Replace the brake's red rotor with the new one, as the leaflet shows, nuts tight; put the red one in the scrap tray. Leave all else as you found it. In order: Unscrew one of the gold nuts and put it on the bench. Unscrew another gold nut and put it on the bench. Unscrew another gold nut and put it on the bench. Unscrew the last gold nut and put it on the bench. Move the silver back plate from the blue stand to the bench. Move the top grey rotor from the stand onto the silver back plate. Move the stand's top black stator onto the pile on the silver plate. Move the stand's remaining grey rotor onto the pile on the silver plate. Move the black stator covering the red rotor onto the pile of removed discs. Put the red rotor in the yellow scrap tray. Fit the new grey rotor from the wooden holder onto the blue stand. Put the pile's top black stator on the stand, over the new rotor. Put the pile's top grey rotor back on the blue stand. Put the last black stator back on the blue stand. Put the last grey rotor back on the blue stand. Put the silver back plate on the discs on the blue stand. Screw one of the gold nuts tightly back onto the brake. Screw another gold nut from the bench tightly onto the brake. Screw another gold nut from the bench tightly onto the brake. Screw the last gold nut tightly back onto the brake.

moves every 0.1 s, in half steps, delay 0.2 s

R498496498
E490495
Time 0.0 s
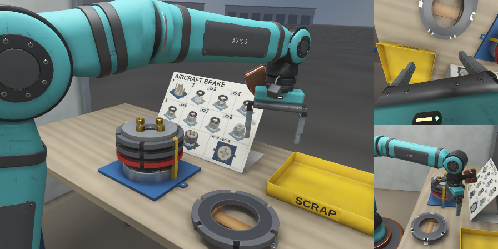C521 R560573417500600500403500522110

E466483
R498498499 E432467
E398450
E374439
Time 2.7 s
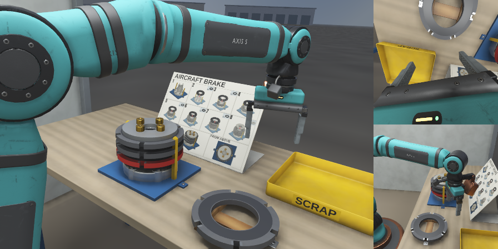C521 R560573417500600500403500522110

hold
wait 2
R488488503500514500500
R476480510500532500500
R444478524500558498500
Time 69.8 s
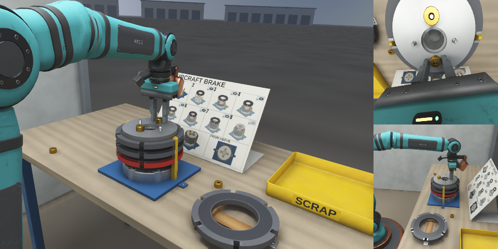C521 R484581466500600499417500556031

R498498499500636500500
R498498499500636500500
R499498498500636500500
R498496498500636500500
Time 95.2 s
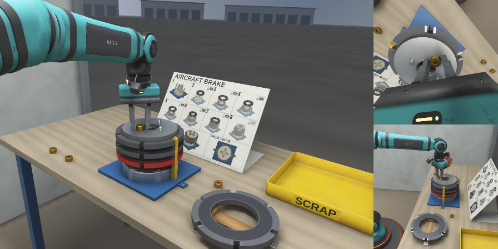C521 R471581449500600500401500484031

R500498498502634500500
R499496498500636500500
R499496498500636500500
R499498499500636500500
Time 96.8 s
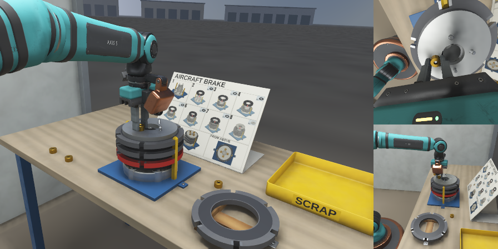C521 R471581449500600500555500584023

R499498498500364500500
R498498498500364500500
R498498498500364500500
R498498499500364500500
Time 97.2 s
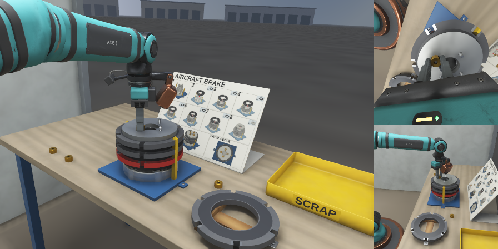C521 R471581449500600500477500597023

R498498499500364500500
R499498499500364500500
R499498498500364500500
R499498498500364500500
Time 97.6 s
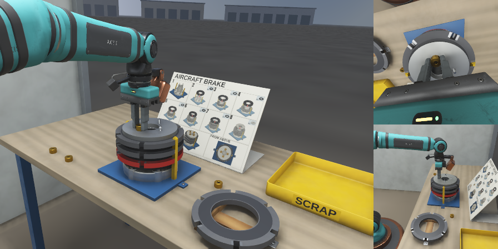C521 R471581449500600500413500549023

R498498498500364500500
R498498498500366500500
R498498500500366500500
R498498499500364500500
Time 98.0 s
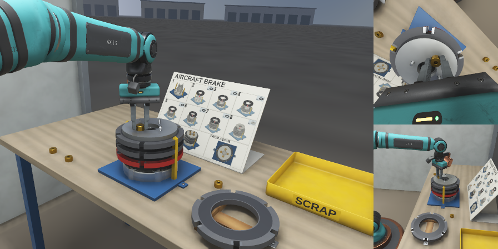C521 R471581449500600500405500470023

R498498499500364500500
R499498499500364500500
R499498498500364500500
R497498499500364500500
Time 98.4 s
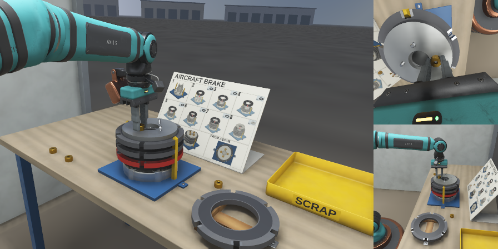C521 R471581449500600500456500410023

R498498498500364500500
R498498498500366500500
R498498499500398500500
R498498499500442500500
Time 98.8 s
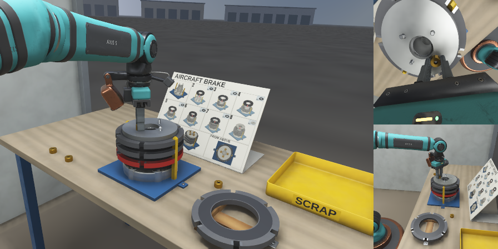C521 R471581449500600500535500406023

hold
hold
R498498499500500500500
R498498499500502500510
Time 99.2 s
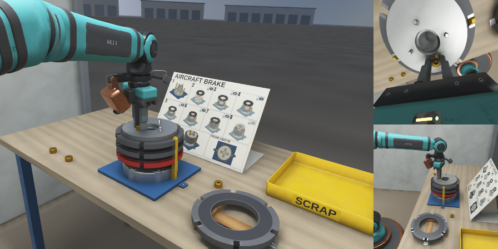C521 R471581449500600500566500425023

R498498499500532500508
R498498499500576500500
R500498497500614500500
R499498497500630500500
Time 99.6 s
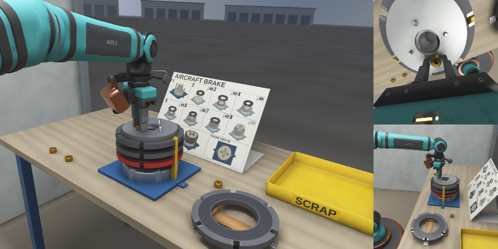C521 R471581449500600500559500419031

R499498497500634500500
R498498498500634500500
R500498498500634500500
R500498498502634500500
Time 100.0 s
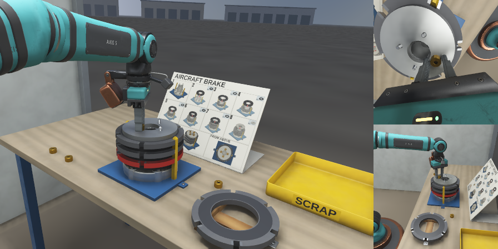C521 R471581449500600500487500401031

R499498498502634499500
R499496498502634499500
R499496499500634500500
R501498498500634500500
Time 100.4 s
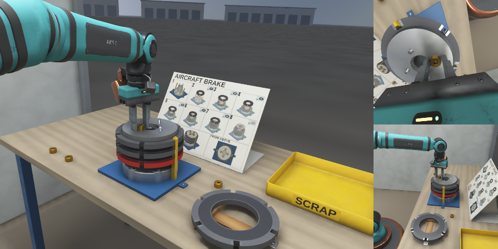C521 R471581449500600500419500441031

R501498498500632500500
R500498498502632500500
R498498498502634500500
R498498499500634500500
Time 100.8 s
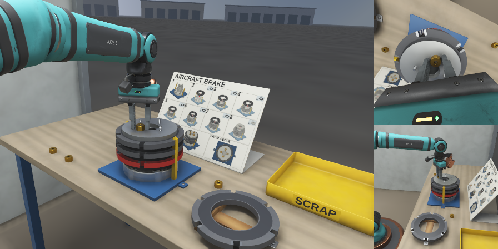C521 R471581449500600500401500517031

R499498498500634500500
R499498498500634500500
R500498497500634500500
R499498497500634500500
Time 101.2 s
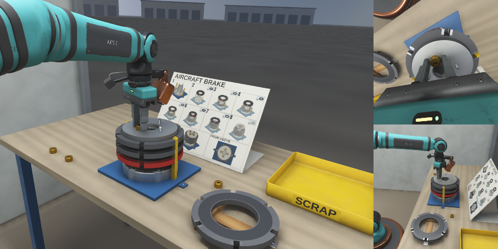C521 R471581449500600500444500583031

R501498498498634499500
R500498498498634500500
R500498498500634500500
R499498498500634500500
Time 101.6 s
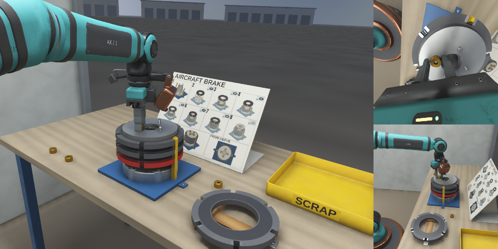C521 R471581449500600500521500598031

R499496498500634500500
R499496498500634500500
R498498499500632500500
R498498499500612500500
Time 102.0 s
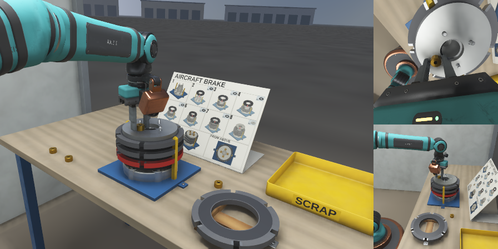C521 R471581449500600500585500552031

R498498500500572500500
R500498498500510500469
R500498498500444500500
R500498498500396500500
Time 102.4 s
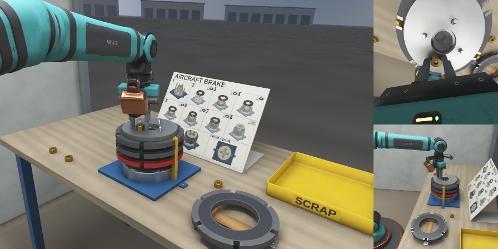C521 R471581449500600500600500495031

R498496498500372500500
R499496498500366500500
R499496497500364500500
R498496499500364500500
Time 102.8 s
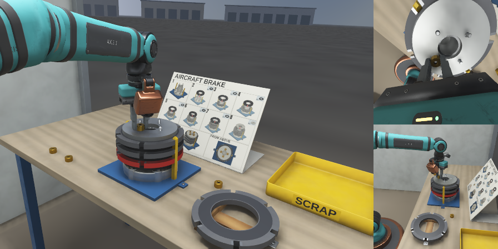C521 R471581449500600500586500550023

R499496499500364500500
R499496498500366500500
R499496498500366500500
R500496498500366500500
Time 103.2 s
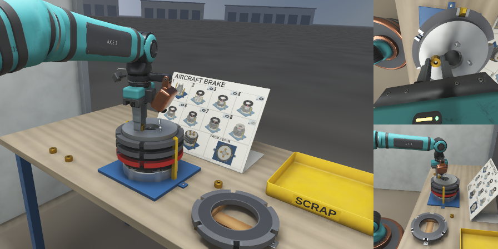C521 R471581449500600500522500597023

R498496498500364500500
R498494499500364500500
R498494499500366500500
R498494499500366500500
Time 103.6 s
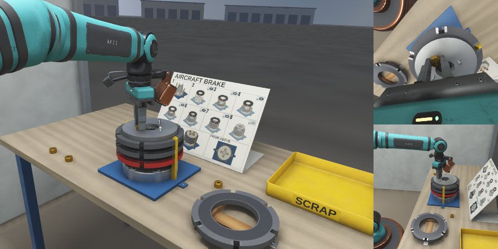C521 R471581449500600500445500583023

R499494498500366500500
R499494498500364500500
R499494498500364500500
R498494500500364500500
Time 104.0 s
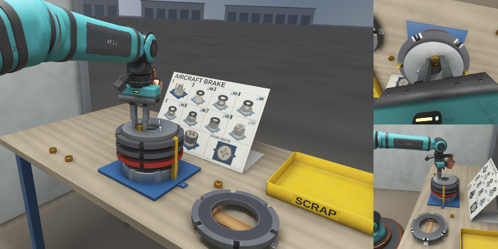C521 R471581449500600500404500528023

R498494500500366500500
R498494499500366500500
R498494499500366500500
R499492499500364500500
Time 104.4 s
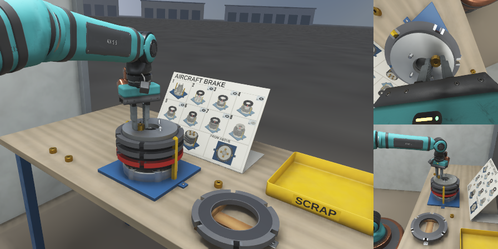C521 R471581449500600500419500441023

R497492500500364500500
R497492499500364500500
R498492498500366500500
R498494498500374500500
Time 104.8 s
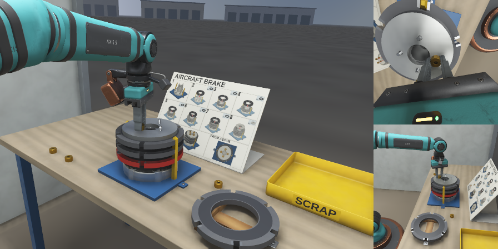C521 R472581449500600500488500401023

R498498498500410502500
R498498499
R498498499500486500500
hold
